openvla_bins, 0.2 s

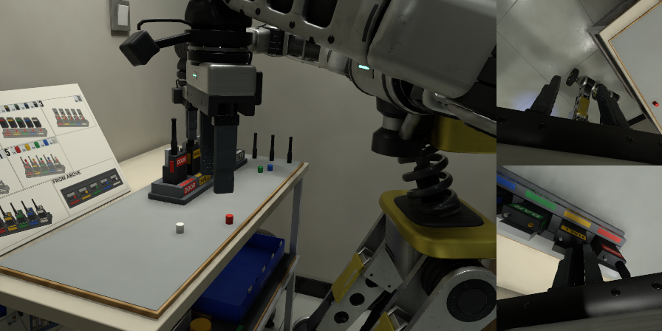R -142 -78 1038, -4 96 28, 33 28 -90, 14. L -36 8 468, -4 96 28, -32 -28 91, 54. Base. Camera 1180, 4 -96 -28

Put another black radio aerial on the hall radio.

128 130 129 128 128 128 0 128 128 128 128 128 128 126 128 128 128
